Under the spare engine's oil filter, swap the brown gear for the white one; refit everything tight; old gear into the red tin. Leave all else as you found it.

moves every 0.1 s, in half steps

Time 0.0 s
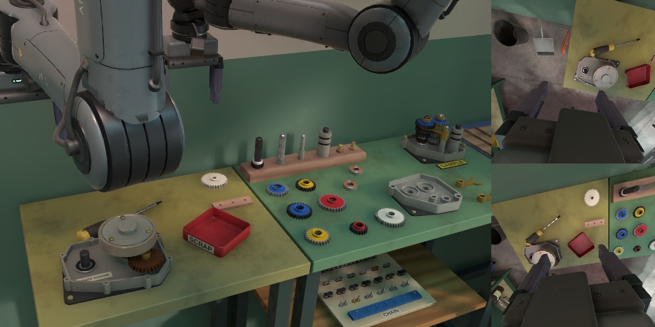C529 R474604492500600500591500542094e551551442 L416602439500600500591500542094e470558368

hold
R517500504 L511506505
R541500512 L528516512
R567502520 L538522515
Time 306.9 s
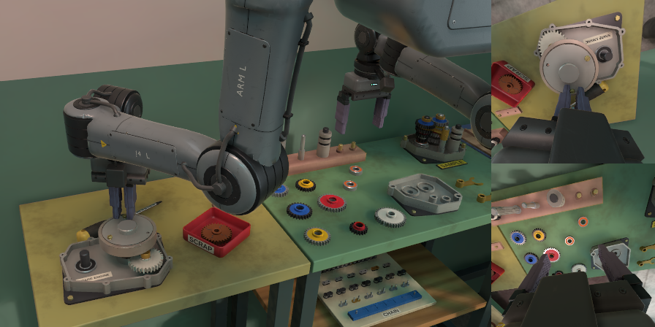C529 R569632532500600500591500541094e609586452 L447647458500600500400500503014e501586402

L523482519500458500500
L546488532500420500500
L558498543500400500500
L558506546500394500500
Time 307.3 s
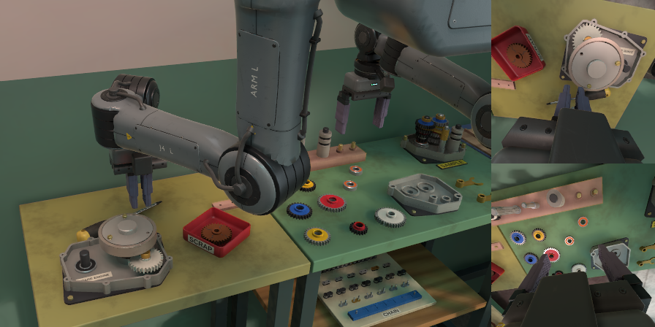C529 R569632532500600500591500541094e610586452 L456644464500600500412500453014e507586400

L558510546500392500500
L562510548500392500500
L562512548500390500500
L560514550502390501500
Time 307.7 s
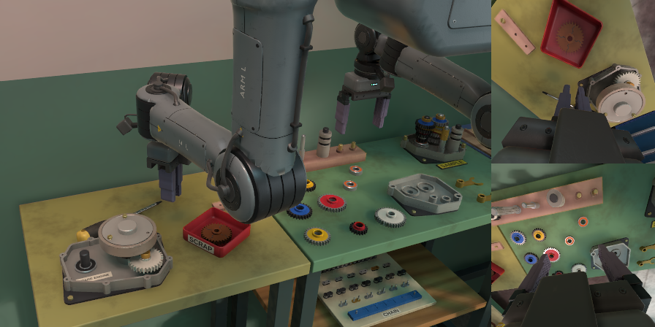C529 R569632532500600500591500541094e610586452 L469647475500600500474500403014e505586395

L560516547502392501500
L560516547500392500500
L559516549501390498500
L559516549501390498500
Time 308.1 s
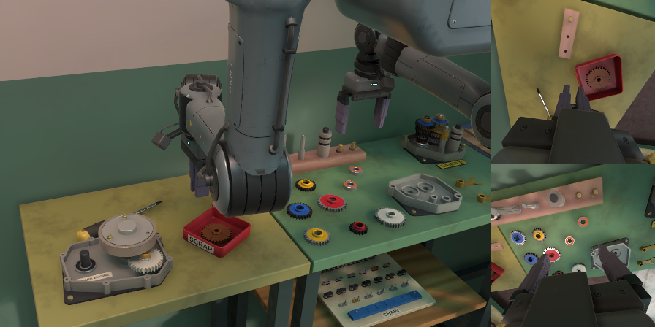C529 R569632532500600500591500541094e610586452 L480650484500600500545500411014e502586398

L560516547500390500500
L560518547500392500500
L560518547500392500500
L560520547500392500500
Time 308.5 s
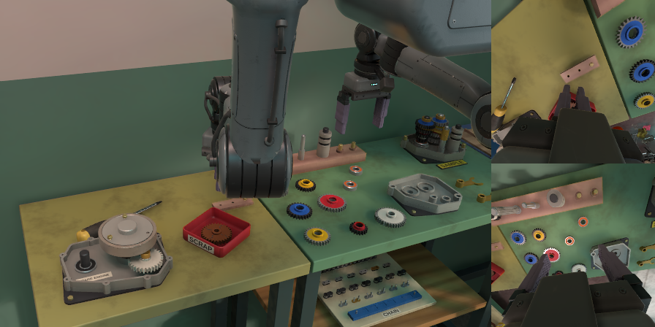C529 R569632532500600500591500541094e610586452 L494654494500600500596500473014e504585407

L555522543502402501500e539488559
L546520535502418501500
L528512520500450500500
hold
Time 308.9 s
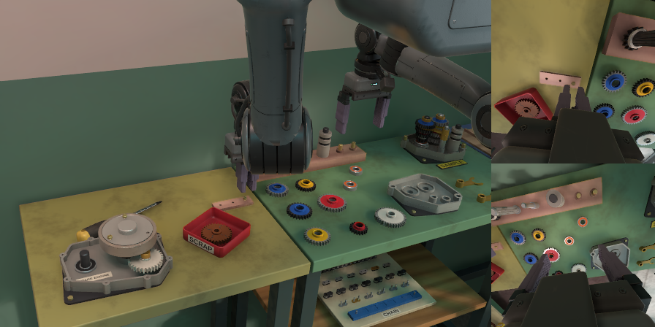C529 R569632532500600500591500541094e610586452 L505658503500600500592500539014e512583418

L497502500
hold
hold
hold
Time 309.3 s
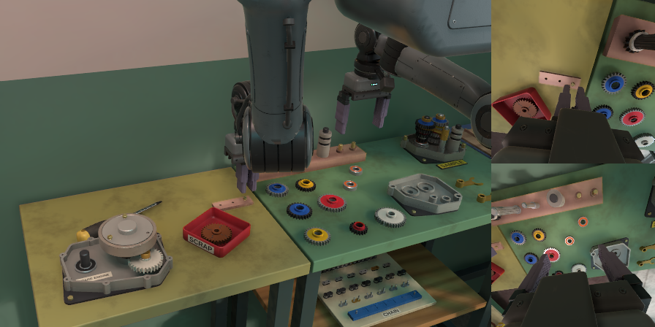C529 R569632532500600500591500541094e610586452 L505659503500600500591500542014e512582418

hold
L498514499
L497528500e499498502
L499530502e495500504
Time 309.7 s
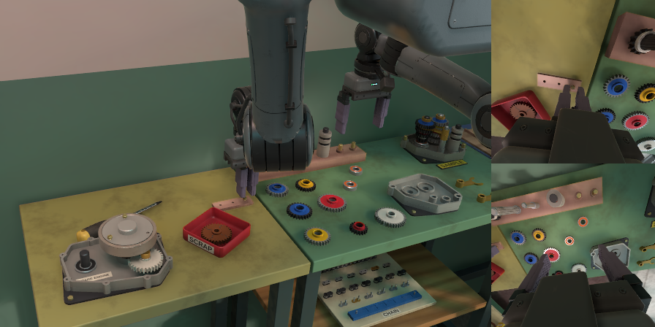C529 R569632532500600500591500541094e610586452 L505662503500600500591500542014e512582418

L499524502e497500505
L500516503e498500503
L500508500e497500500
L498504499
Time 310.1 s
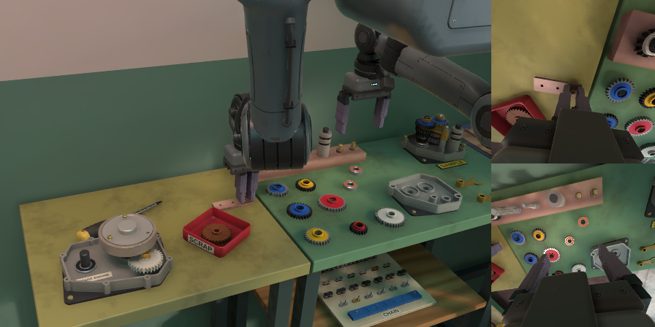C529 R569632532500600500591500541094e610586452 L505665504500600500591500542014e511582419

hold
hold
L500500500500500500496
hold
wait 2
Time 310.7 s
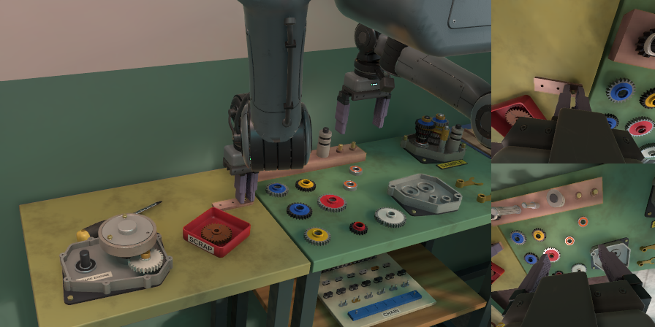C529 R569632532500600500591500541094e610586452 L505666503500600500591500542012e511582419

L500500500500500500497
hold
L500500500500500500497
hold
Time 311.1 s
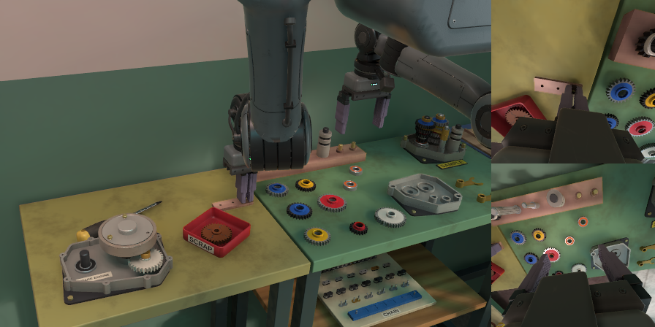C529 R569632532500600500591500541094e610586452 L505666503500600500591500542008e511582419

hold
hold
L500486500
L500472500
L500468500
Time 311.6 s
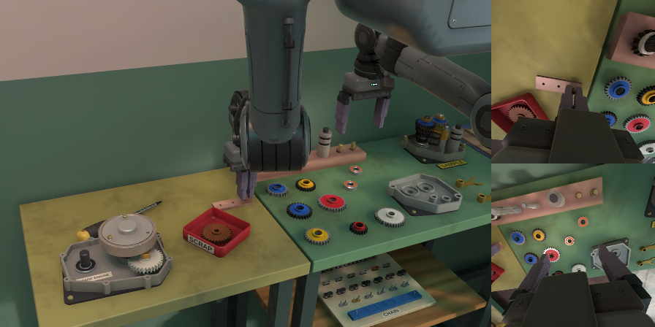C529 R569632532500600500591500541094e610586452 L505664503500600500591500542008e510583418

L498466499500498500500
L491456489500494500500
L480448473500488500500
L463452452500476500500
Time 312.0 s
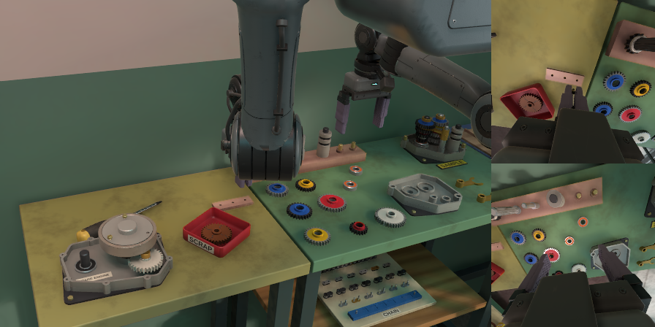C529 R569632532500600500591500541094e609586452 L502653501500600501589500546008e507584413

L450462436498468499500
L444470427498464499500
L442472425500462500500
L441476424500462500500
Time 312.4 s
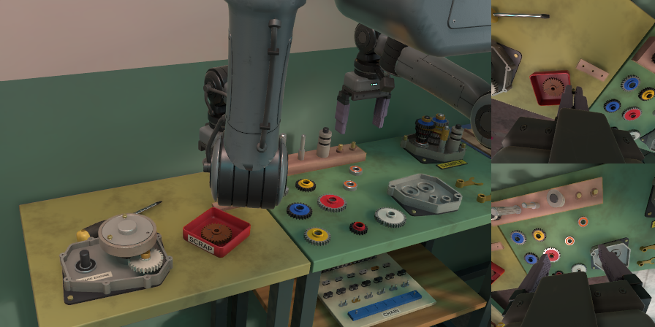C529 R569632532500600500591500541094e609586452 L491645486500600501573499568008e501586399

L441480424499462502500
L441480424497460500500
L440482426498460499500
L440484426500462500500
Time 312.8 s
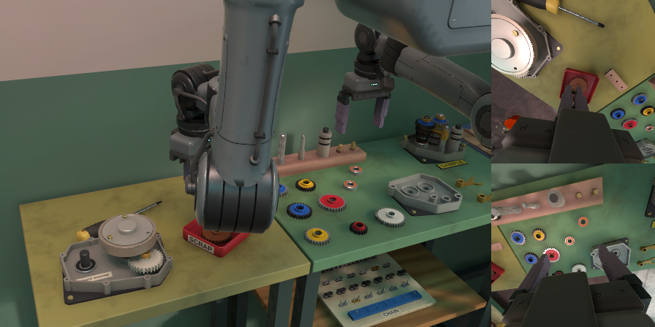C529 R569632532500600500591500541094e609586452 L479641471500600500553500585008e498585385

L441484424500462500500
L442486425499462502500
L445490429499464502500
L453494442500470500500
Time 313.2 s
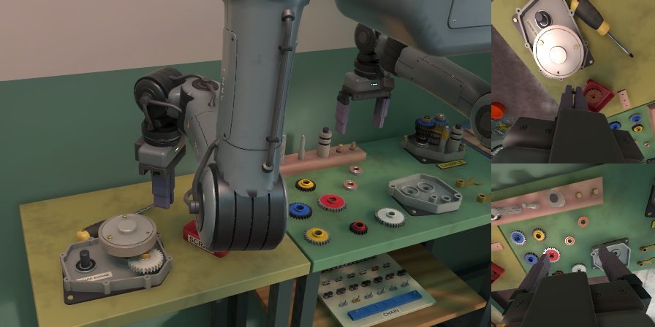C529 R569632532500600500591500541094e609586452 L465638453500600501523499597008e500583375

L465500456498478499500
L480504476497488500500
hold
L500502500
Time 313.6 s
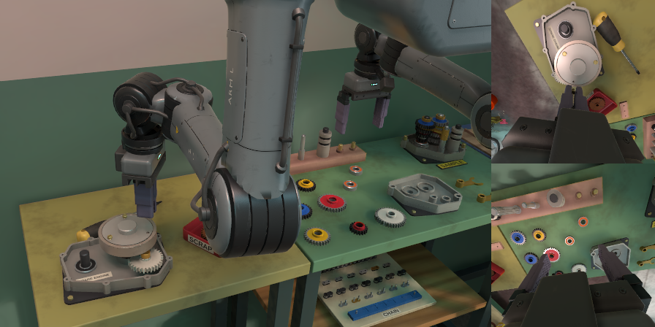C529 R569632532500600500591500541094e609586452 L460638446500600500513500599008e502583373

L502502501
L500502500
hold
hold
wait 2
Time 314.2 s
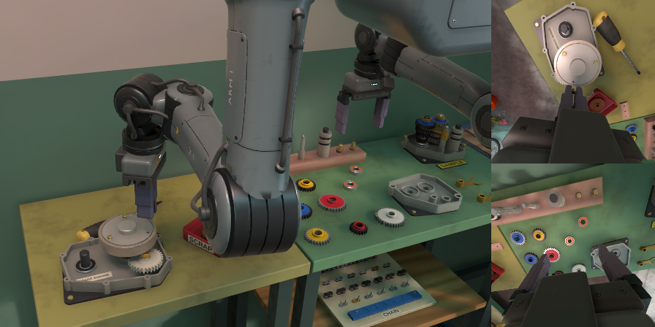C529 R569632532500600500591500541094e610586452 L460638447500600500513500599008e502583373

L499518502502454501500
L500534503502406501500
L503534502501392498500
L500526500501390498500
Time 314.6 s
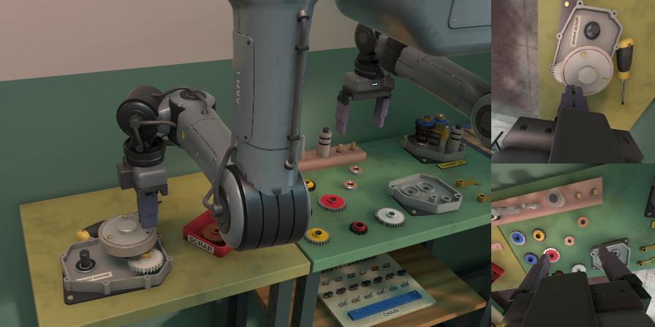C529 R569632532500600500591500541094e610586452 L460644447500600501459500591008e505584378

L498516499500390500500e507504522
L500510500498392499500e506502509
L500510500498392499500e509500509
L500508500500398500500e509502511
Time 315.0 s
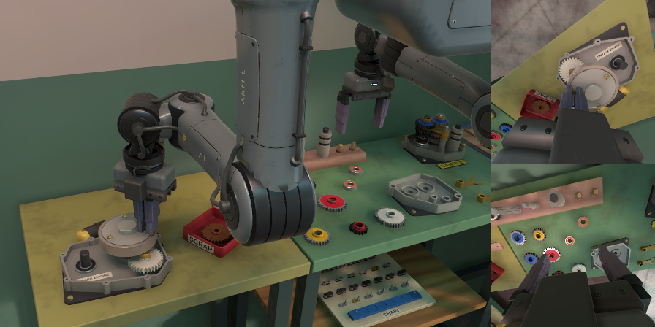C529 R569632532500600500591500541094e610586452 L460647447500600500402500521008e507585382

L500504503500436500500e504502508
L500502500500478500500
hold
L500500500
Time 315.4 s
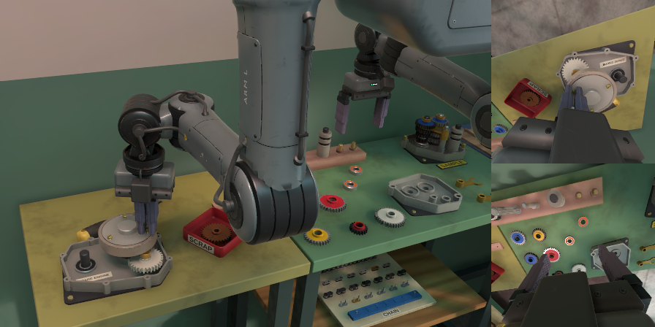C529 R569632532500600500591500541094e610586452 L460647447500600500400500502008e508585383

L502500501500494500500
L500500500500456500500e503500500
L500502500500416500500e503500502
L500504500500396500500e505500503
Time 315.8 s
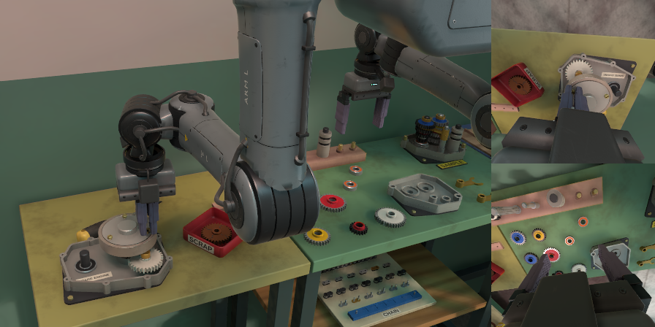C529 R569632532500600500591500541094e610586452 L460648447500600500408500461008e508585383

L499502502500390500500e503500502
L500502500500390500500e500500503
L500502500500394500500e497500508
L500502500500412500500e500500510
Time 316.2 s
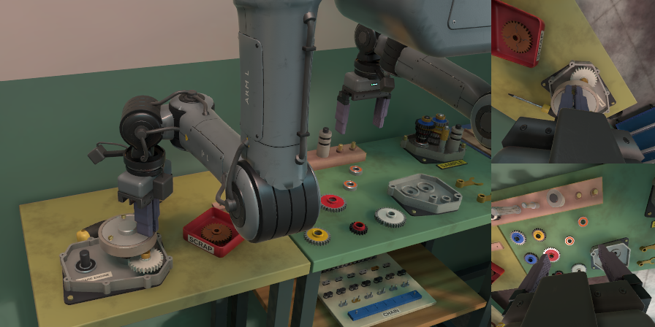C529 R569632532500600500591500541094e609586452 L460648447500600500465500406008e509585384

L498504499500434500500
L500504500500464500500
hold
hold
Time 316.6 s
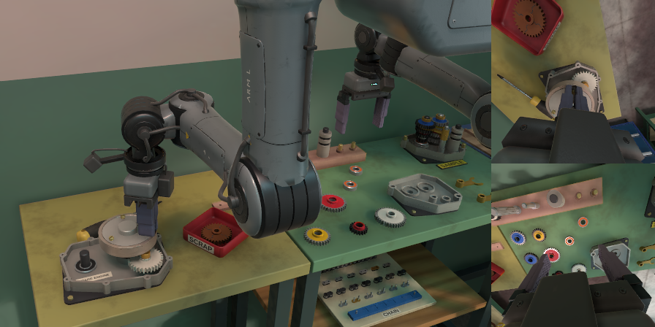C529 R569632532500600500591500541094e610586452 L460648447500600501487501401008e509585387

hold
L500502497500546500500
L500502497500590500500e516494474
L500502497499606502500
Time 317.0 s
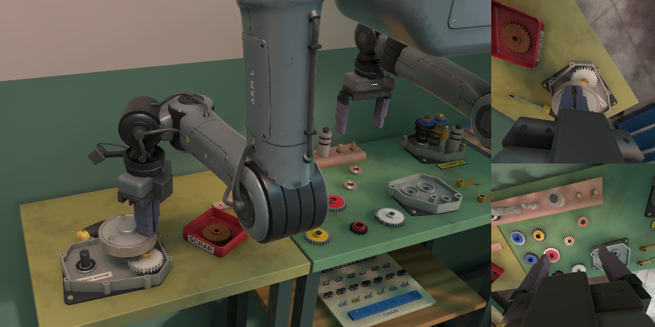C529 R569632532500600500591500541094e610586452 L460648447500600500447500415008e511585384

L500502497499610502500
L500502500500610500500
L500502500500610500500
L500502500500610500500
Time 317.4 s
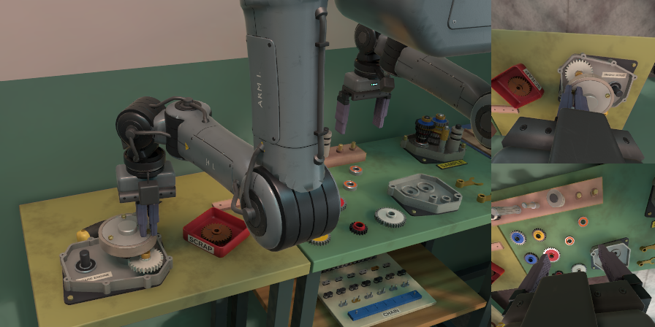C529 R569632532500600500591500541094e609586452 L460648447500600500402500481008e513584380

L498502499500610500500
L498502499500610500500
L498502499502608501500
L500502500502608501500
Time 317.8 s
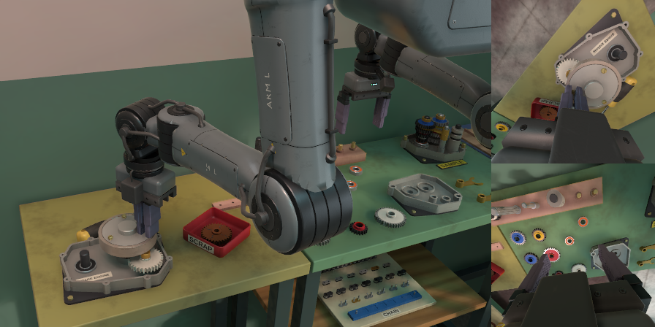C529 R569632532500600500591500541094e609586452 L460648447500600500414500550008e516583378

L500502500500610500500
L500502500500610500500
L500502500500610500500
L499502502500610500500
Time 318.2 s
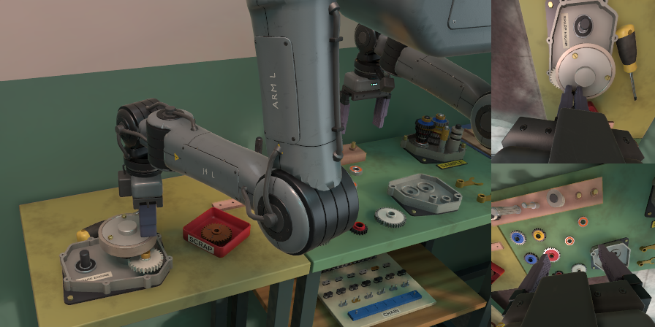C529 R569632532500600500591500541094e609586452 L460648447500600500488500599008e518583378

L499502502500610500500
L499502502502610501500
L500502500502610501500
L500502500500608500500
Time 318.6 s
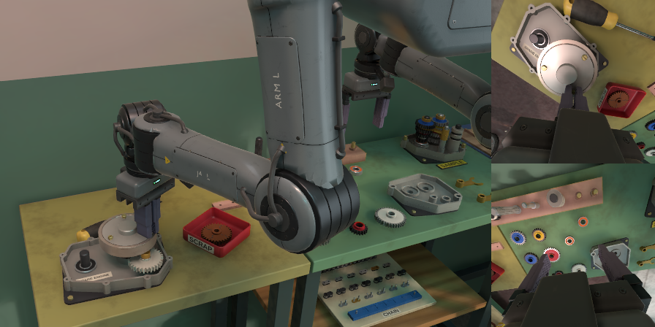C529 R569632532500600500591500541094e609586452 L460648447500600500564500577008e518583379

L500502500500608500500
L500502500500610500500e487504518
L499502502500610500500
L499502502500610500500
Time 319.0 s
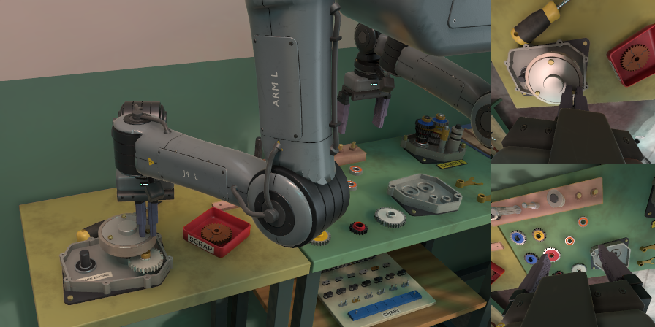C529 R569632532500600500591500541094e610585452 L460648447500600500600500505008e516584383

L499502502500610500500
L500502500500608500500
L500502500500608500500
L500502500502610501500e485504507
